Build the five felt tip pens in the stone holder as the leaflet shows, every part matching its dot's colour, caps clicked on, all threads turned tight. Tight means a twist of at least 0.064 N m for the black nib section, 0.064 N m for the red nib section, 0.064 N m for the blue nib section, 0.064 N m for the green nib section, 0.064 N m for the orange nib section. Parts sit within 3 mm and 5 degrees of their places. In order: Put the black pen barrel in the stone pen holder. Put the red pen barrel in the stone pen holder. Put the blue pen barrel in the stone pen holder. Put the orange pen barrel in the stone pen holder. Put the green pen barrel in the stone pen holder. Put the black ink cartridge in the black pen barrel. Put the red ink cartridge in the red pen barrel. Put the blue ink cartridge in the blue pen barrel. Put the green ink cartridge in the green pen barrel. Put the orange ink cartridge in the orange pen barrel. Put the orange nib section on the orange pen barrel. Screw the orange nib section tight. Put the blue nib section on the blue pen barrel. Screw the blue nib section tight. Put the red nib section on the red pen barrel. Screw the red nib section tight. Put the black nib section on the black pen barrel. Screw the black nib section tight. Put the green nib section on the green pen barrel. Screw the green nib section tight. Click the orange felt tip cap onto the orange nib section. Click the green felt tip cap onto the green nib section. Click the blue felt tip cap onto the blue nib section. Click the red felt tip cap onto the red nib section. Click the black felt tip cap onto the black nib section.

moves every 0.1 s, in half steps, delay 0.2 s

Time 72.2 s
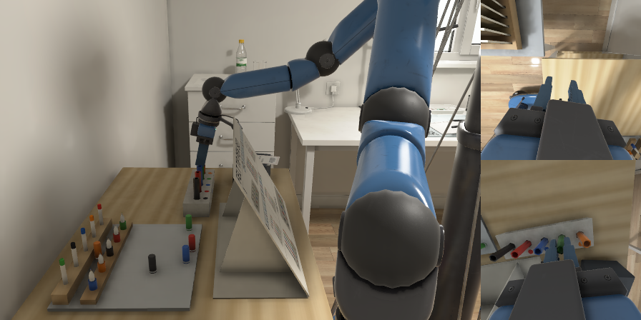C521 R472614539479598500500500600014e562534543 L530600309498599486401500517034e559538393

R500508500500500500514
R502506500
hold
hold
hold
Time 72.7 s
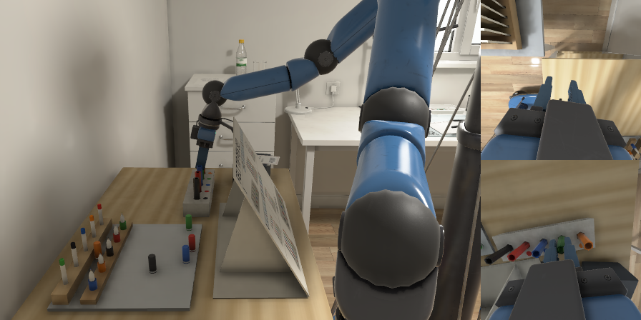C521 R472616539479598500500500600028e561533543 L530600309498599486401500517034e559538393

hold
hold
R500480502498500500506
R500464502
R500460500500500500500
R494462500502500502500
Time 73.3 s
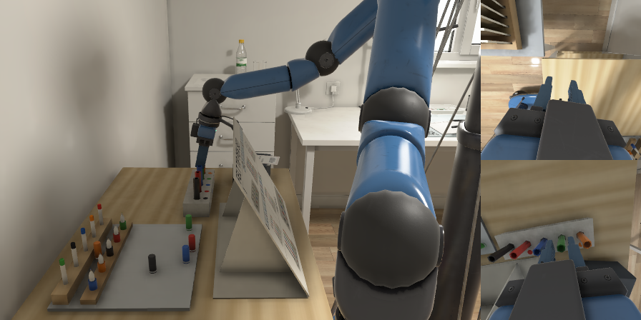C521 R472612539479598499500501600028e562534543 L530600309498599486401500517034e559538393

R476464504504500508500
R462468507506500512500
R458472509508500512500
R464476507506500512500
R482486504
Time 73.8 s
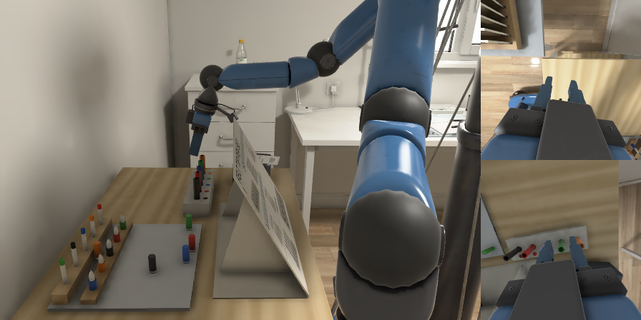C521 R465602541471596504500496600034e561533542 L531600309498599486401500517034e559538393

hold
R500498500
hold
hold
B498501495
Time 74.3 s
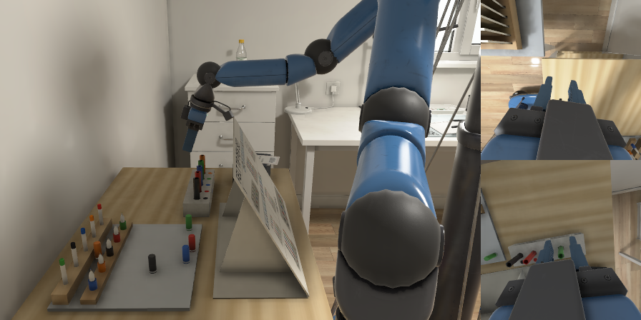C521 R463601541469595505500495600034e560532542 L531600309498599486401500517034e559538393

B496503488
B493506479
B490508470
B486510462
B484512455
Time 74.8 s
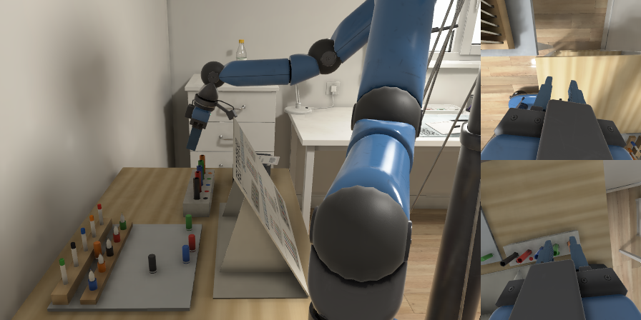C521 R467601546469595506505495600034e563532543 L523600312497599486402500521034e557538393

B482514447
B480515440
B478517435
B476519430
B475520427
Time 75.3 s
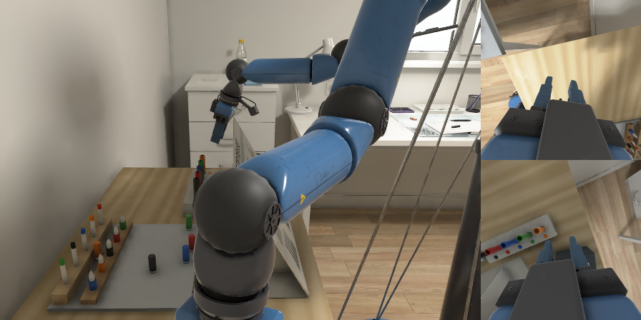C521 R489601567471595513527495596034e583532541 L492600325494599487410500543034e542538397

B474521423
B474522421
B473522419
B473522420
B474521421
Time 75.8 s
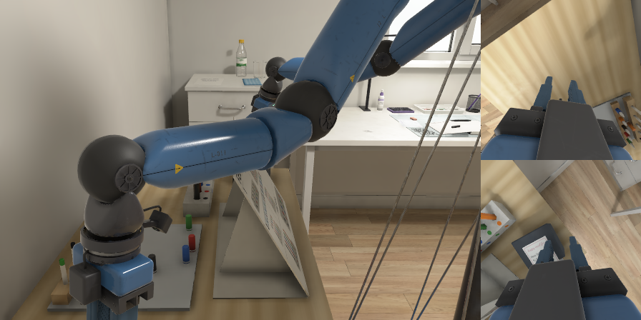C521 R525601584476595521554495584034e607532532 L456600353491599490426500568034e525538407

B475521422
B475520425
B476519429
B478518434
B479516439
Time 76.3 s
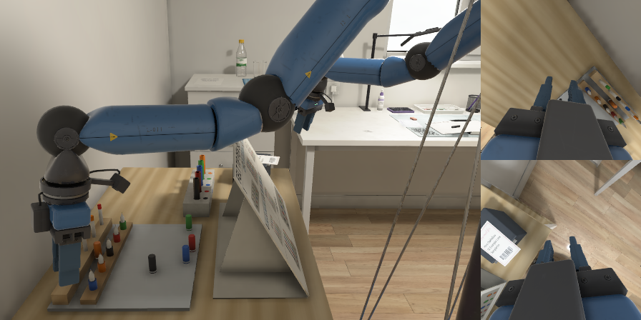C521 R560601591482595526574495567034e624532521 L432600386488599492447500585034e514538419

B481514445
B484512453
B487511460
B489508468
B492506476
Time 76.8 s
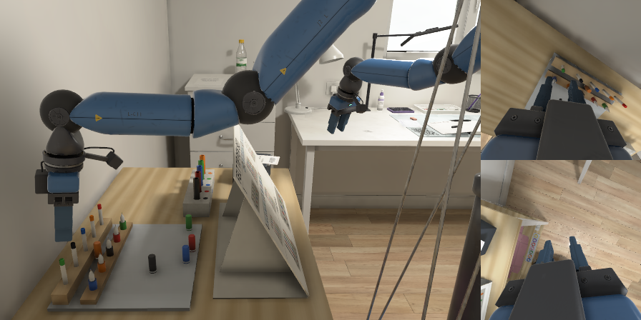C521 R588601589488595530587495549034e636532506 L420600416487599495466500594034e507538432

B495504485
B497502493
hold
hold
hold
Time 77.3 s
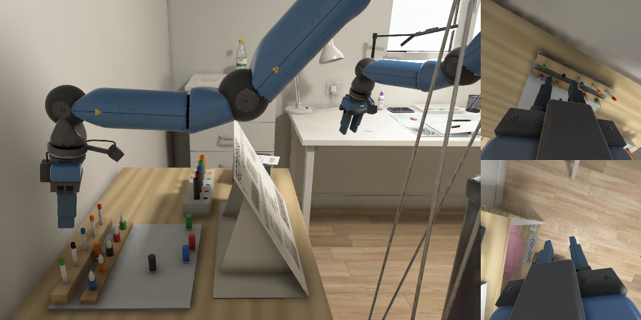C521 R597601588490595530590495543034e640532501 L417600426487599496472500596034e505538436

hold
L499520506500500500494
L498542513
L498546513500502500500
L497538510
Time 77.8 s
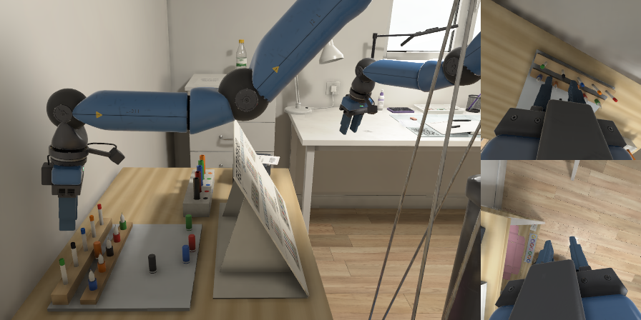C521 R597601588490595530590495543034e640532501 L417605428487599496472500596034e504538437

L497522505
hold
hold
hold
L503500499
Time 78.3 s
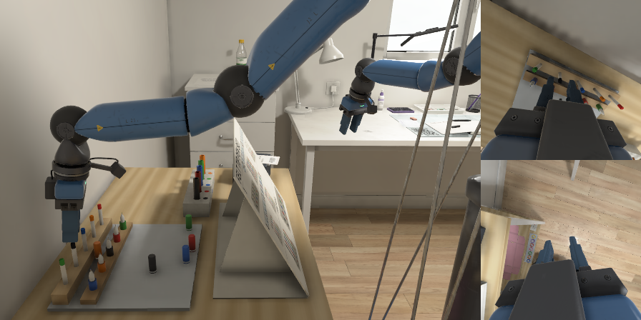C521 R597601588490595530590495544034e640532501 L417610429487599496473500596028e503537437

hold
hold
hold
L500510500
L500522500
L498524499
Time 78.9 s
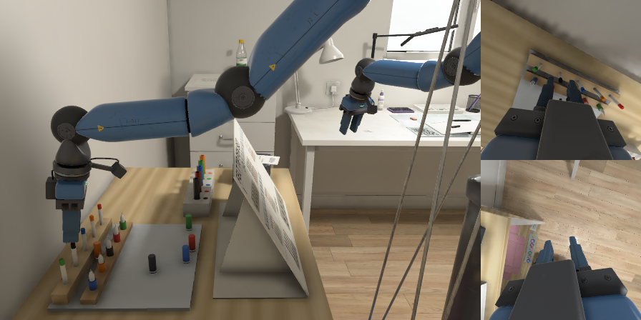C521 R597601588490595530590495544034e640532501 L417610429486599496473500596028e503537437

L498520499
L500512500
hold
hold
L501498498500500500472
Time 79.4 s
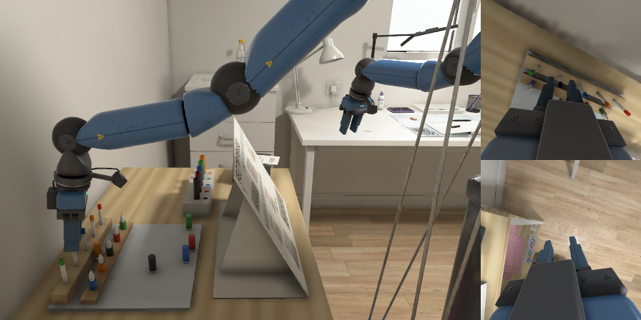C521 R597601588490595530590495544034e640532501 L417616429487599496473500596028e501535437

hold
L500500500
hold
hold
hold
L500496500
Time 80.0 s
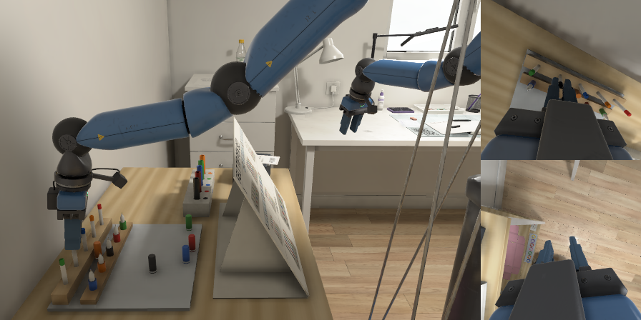C521 R597601588490595530590495544034e640532501 L417616429487599496473500596008e501535437

L500482500
L500466500
L502456501
L504456509501498498500
L510464530505494494500
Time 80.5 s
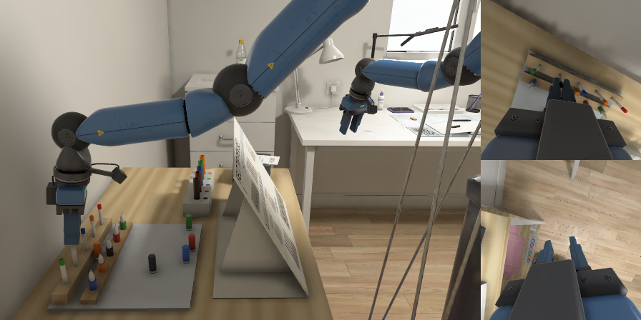C521 R597601588490595530590495544034e640532501 L417611429486599496473500596008e503537438

L515470555507490490500
L521474578507486490500
L528476592508484488500
L532478597505484489500
L535478596504486491500
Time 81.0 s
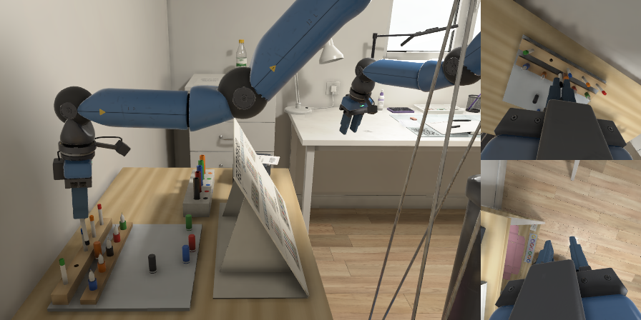C521 R597601588490595530590495543034e640532501 L421602443493600500464497593008e505539444

L536478594503486495500
L537478592499486497500
L542482590497486501500
L547484589496486503500
L555486583496486503500
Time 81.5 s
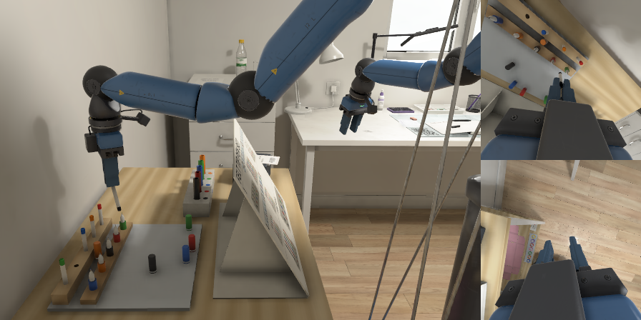C521 R597601588490595530590495543034e640532501 L430596467498600502453498588008e509542452

L559484579496486504500
L566482573496486504500
L572482567494486504500
L579482557494486504500
L584482551496486504500
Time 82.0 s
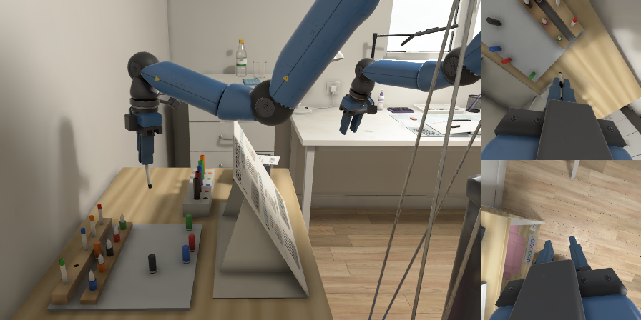C521 R597601588491595530590495543034e640532501 L447591492494600496440499580008e524549462

L583486544496486503500
L579490535496488503500
L560500523496492503500
L537508512499494502500
L516508504
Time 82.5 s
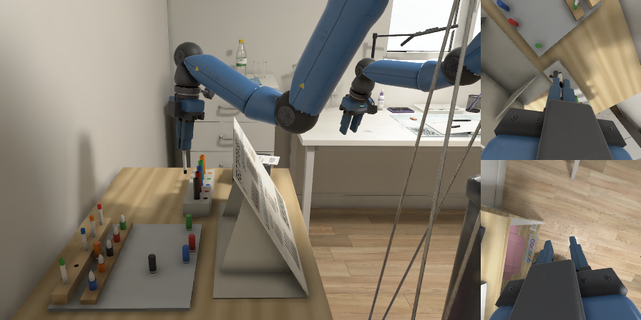C521 R597601588490595530590495543034e640532501 L468587503491599491431500572008e535553463

hold
L500500500
hold
hold
hold
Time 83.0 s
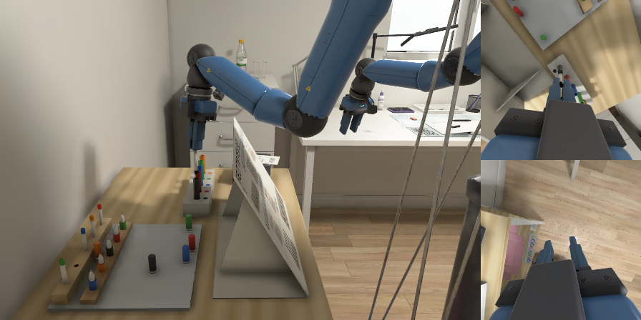C521 R597601588490595530590495544034e640532501 L473589505490599490429500570008e538554463

L500508500
L501516503
L501520503
L500522500
L500530500
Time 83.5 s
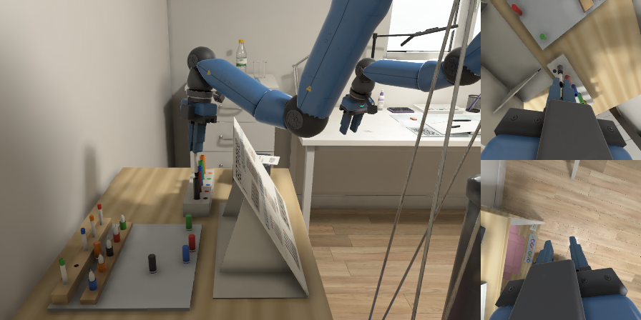C521 R597601588490595530590495544034e640532501 L473592505490599490429500570008e539554463

L500540500
L501550498
L501556498
L500550500
L500538500500500500520
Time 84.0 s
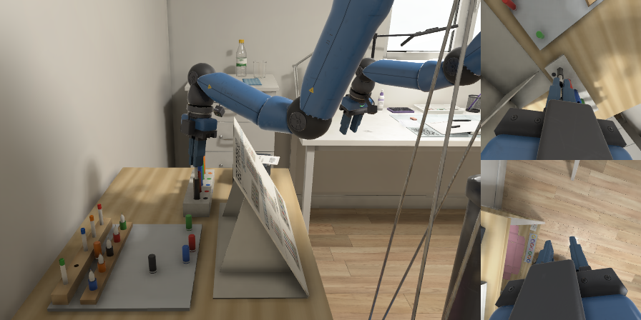C521 R597601588490595530590495544034e640532501 L473602505490599490429500570008e540555461

L500522500
hold
hold
hold
hold
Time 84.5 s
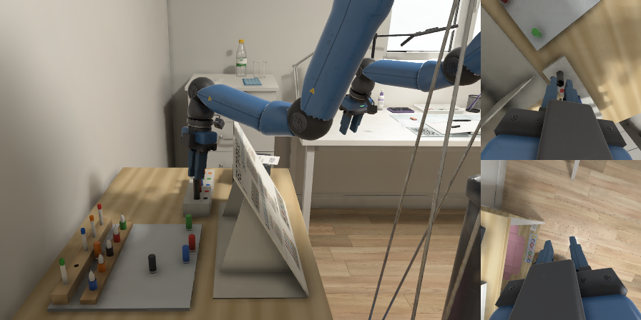C521 R597601588490595530590495544034e640532501 L473609505490599490429500570024e541555461

hold
hold
hold
hold
L498480499
L493460496500502500500
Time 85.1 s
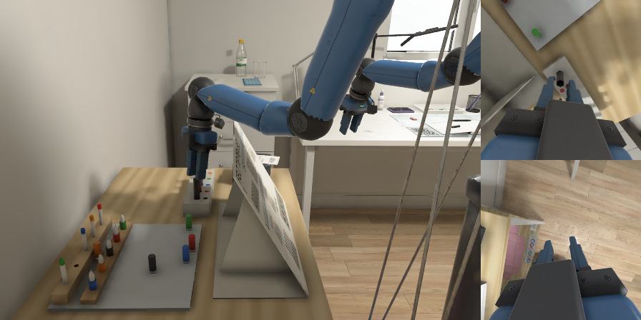C521 R597601588490595530590495544034e640532501 L473609505490599490429500570028e541555461

L471450490500504500500
L448448483500506500500
L428452475501508498500
L418462468501510498500
L413468463500510500500
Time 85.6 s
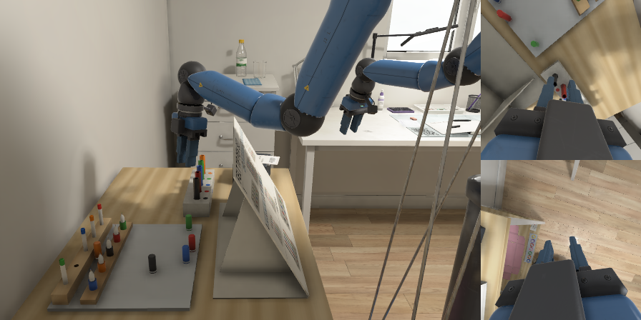C521 R597601588490595530590495544034e640532501 L462597502490599491432500574028e533553463

L412474461500510500500
L413486459499510502500
L415500455499510502500
L417516452499510502500
L421528452499510502500
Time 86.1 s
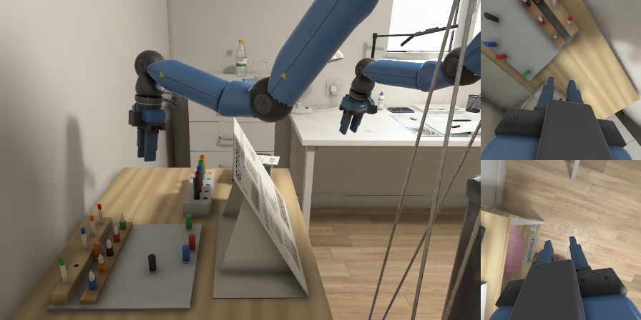C521 R597601588490595530590495544034e640532501 L440592492490599492439500579028e520546464

L428538446500510500500
L437542442499510502500
L451548446499508502500
L463552457501506503500
L479544474501504503500
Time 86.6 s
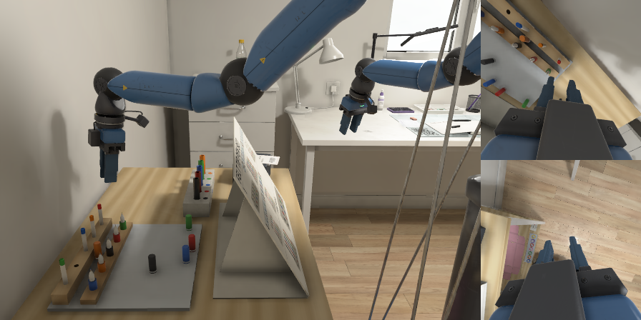C521 R597601588490595530590495544034e640532501 L419603476489599492447501585028e502534459

L492532489
L498518499
hold
hold
hold
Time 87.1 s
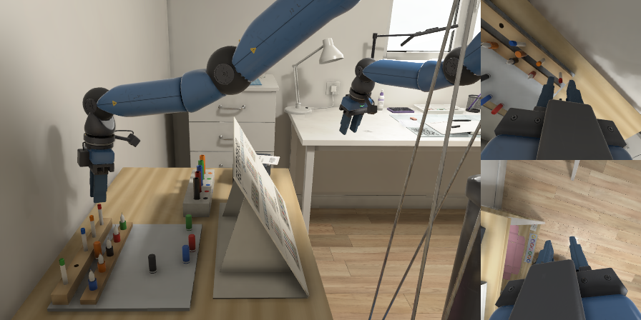C521 R597601588490595530590495544034e640532501 L416610472488599493449500586028e498530458

L501512498
L500524500
L500524500
L500520500
L500512500
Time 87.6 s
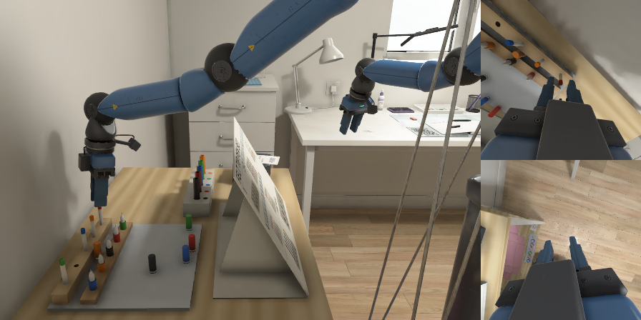C521 R597601588490595530590495544034e640532501 L416613472488599493449500586028e497529459

L500502500
hold
L503500499500500500472
hold
L500500500
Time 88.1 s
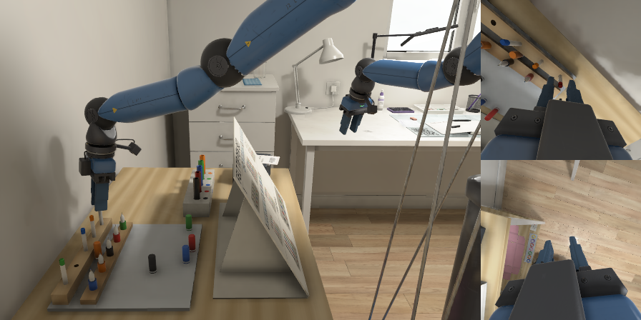C521 R597601588490595530590495544034e640532501 L416616472488599493449500586028e495526459

hold
hold
hold
L501496498
L500482500
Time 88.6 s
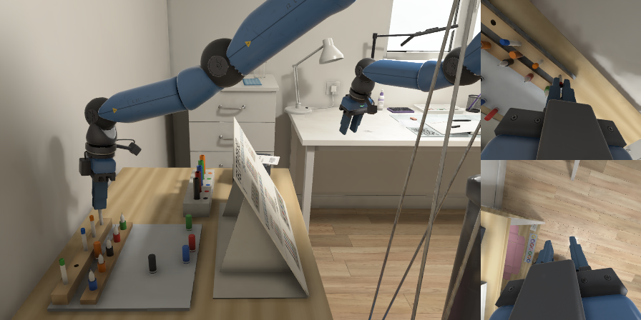C521 R597601588490595530590495544034e640532501 L416616472488599493449500586008e495526459

L500468500
L502458501
L507456504
L521458520
L538460535498502499500
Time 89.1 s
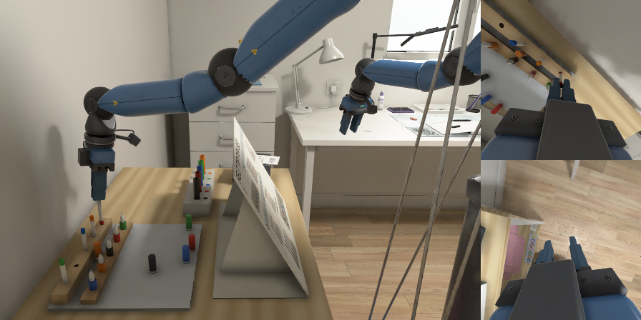C521 R597601588490595530590495544034e640532501 L416608473488599493449500586008e499531458

L556464548
L568468556499500497500
L576470558
L576470558501500498500
L576474558501502498500
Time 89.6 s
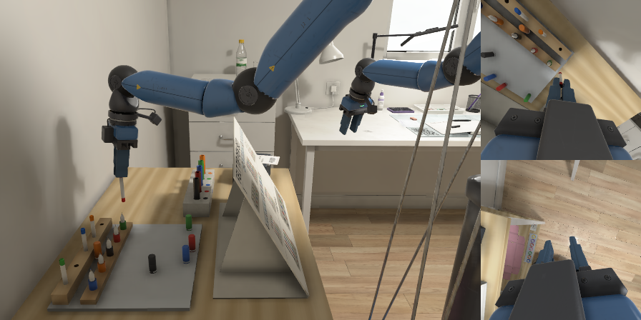C521 R597601588490595530590495543034e640532501 L432597486488599492450501586008e514543462

L578476559
L578478559502500496500
L577478561
L577480561
L577482561500500500500
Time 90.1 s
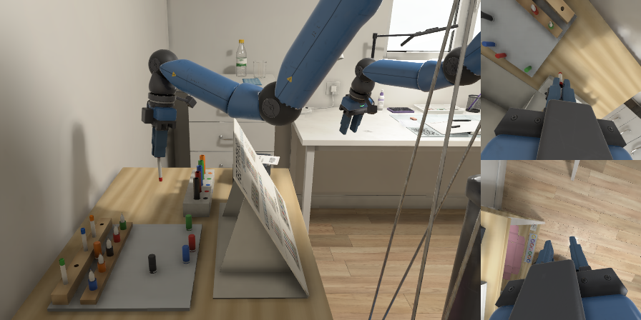C521 R597601588490595530590495544034e640532501 L454590502489599493450500587008e527549465

L572484556
L563490547499500502500
L544502533
L524512519
L510510507
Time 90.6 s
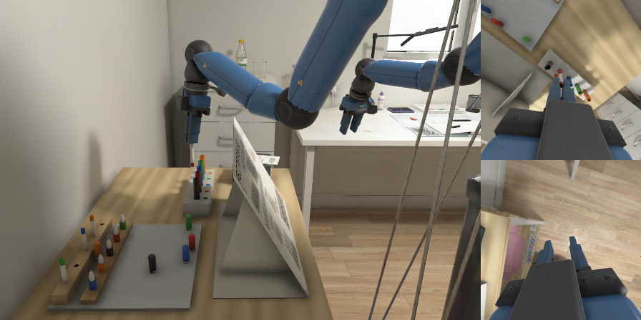C521 R597601588490595530590495543034e640532501 L472587516488599493450500587008e535552468

hold
hold
hold
L500508500
L502516501
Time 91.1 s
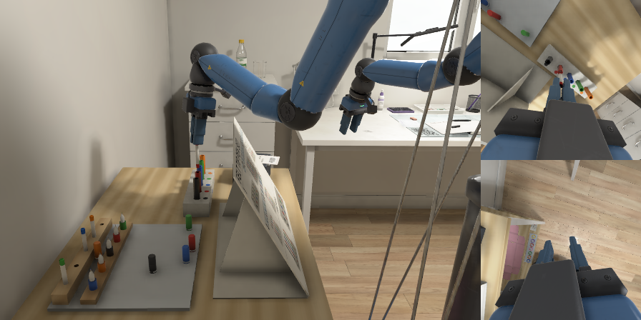C521 R597601588490595530590495544034e640532501 L473589517488599493450500587008e536552468

L502520501
L500522500
L498530499
L501540498
L500550500
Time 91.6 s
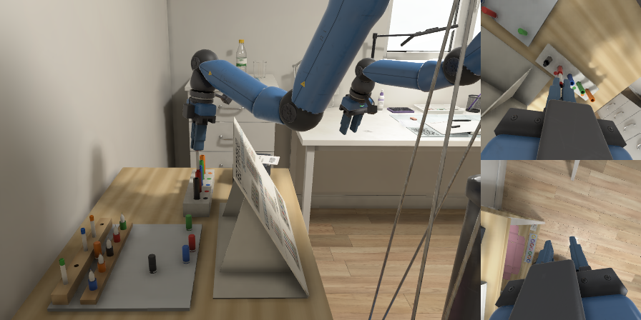C521 R597601588490595530590495544034e640532501 L473594517488599493450500587008e537552468

L500556500
L500550500
L500538500502500501520
L500520500
hold
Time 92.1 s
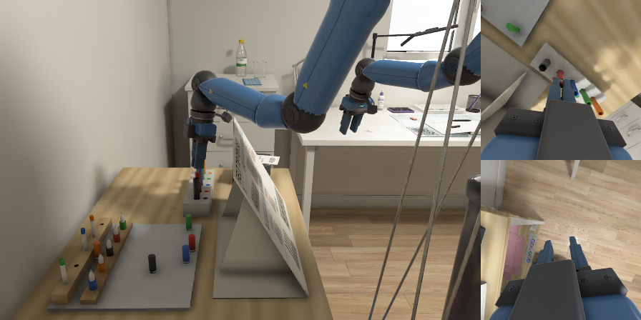C521 R597601588490595530590495544034e640532501 L473608517488599493450500587008e538553466

hold
hold
hold
hold
hold
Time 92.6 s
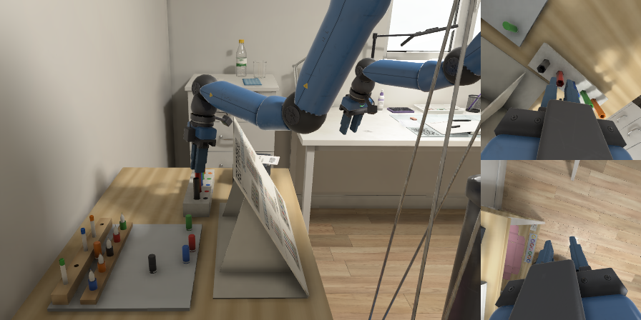C521 R597601588490595530590495544034e640532501 L473609517488599493450500587028e538553466

hold
hold
hold
hold
hold
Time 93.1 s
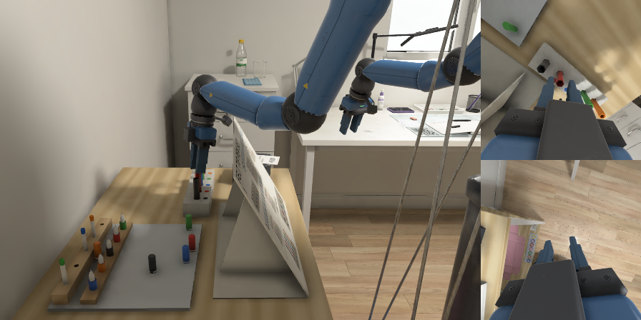C521 R597601588490595530590495544034e640532501 L473609517488599493450500587028e538553466

hold
L497482496498500499500
L490464488
L470458471496502496500
L450462453492506494500
L436466436491506491500
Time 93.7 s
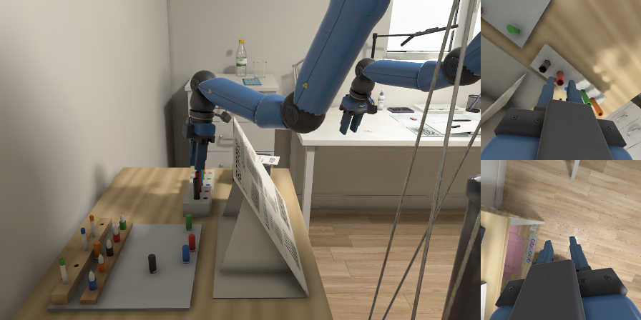C521 R597601588490595530590495544034e640532501 L472605516488599493450501587028e537553466

L428472428491506491500
L427478423493508492500
L429486422495508493500
L430492420497506496500
L434498418499506497500
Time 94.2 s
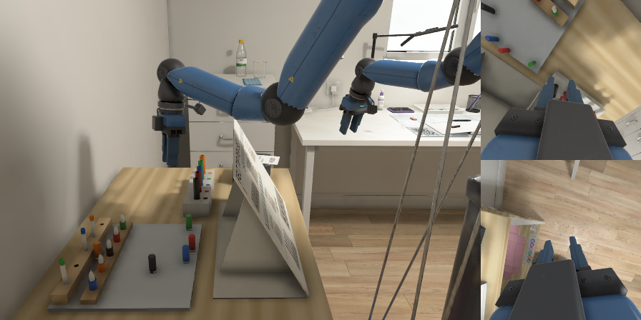C521 R597601588490595530590495544034e640532501 L452597496496599486457511590028e522547465

L437506415500508500500
L440514414502508501500
L443518413505508503500
L444522411506508505500
L445524412505508507500
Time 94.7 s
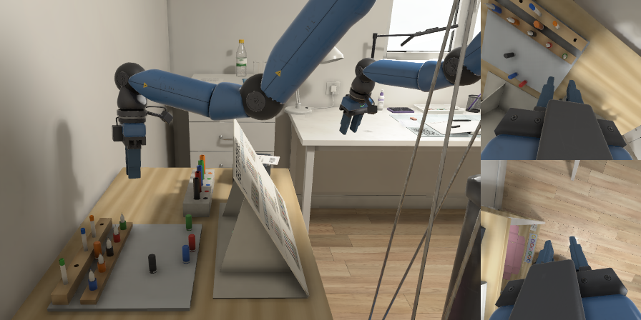C521 R597601588490595530590495544034e640532501 L436598476497599486463512592028e514543459

L449526414507510508500
L452526418509510509500
L457528425507508508500
L470528445505506507500
L484526470
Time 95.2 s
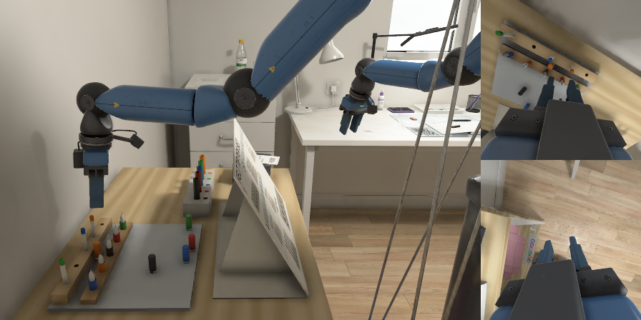C521 R597601588490595530590495544034e640532501 L421605452491599494471503595028e506539448

L493514487500500504500
hold
L502500501
hold
hold
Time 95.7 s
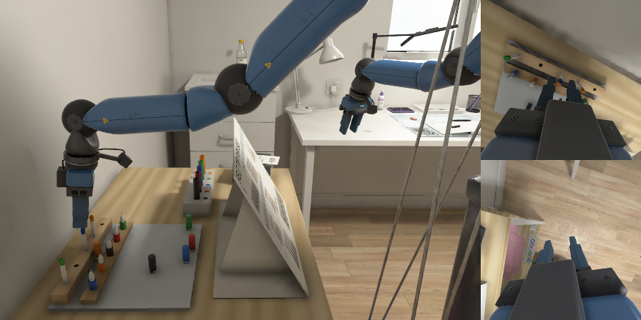C521 R597601588490595530590495544034e640532501 L416610443486599496473500596028e503537444

hold
L502512501
L502522501
L500524500
L500520500
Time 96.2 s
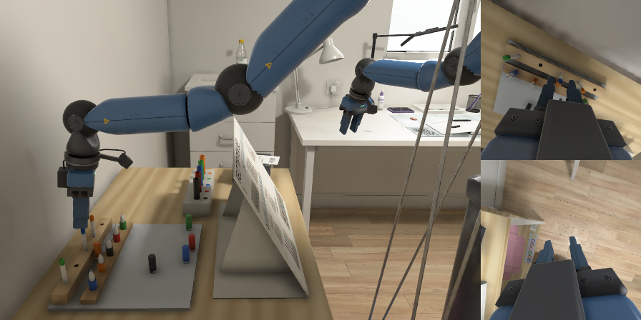C521 R597601588490595530590495544034e640532501 L417611443487599496473500596028e503537444

L500510500
hold
hold
L501500498500502500472
hold
